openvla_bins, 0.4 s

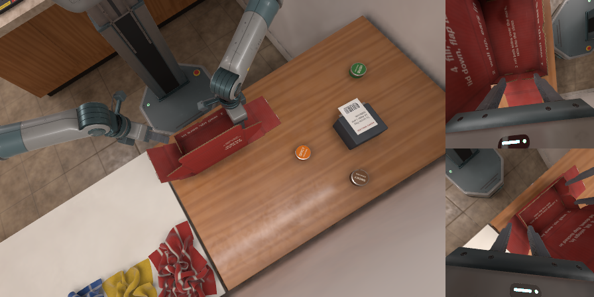R -220 -35 853, 40 15 91, 88 21 -42, 44. L 47 -101 900, 15 27 95, -45 -84 31, 78. Base. Camera 922, -16 -26 -95

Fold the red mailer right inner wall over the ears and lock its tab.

99 163 132 106 128 73 88 128 128 128 128 128 128 157 128 128 128
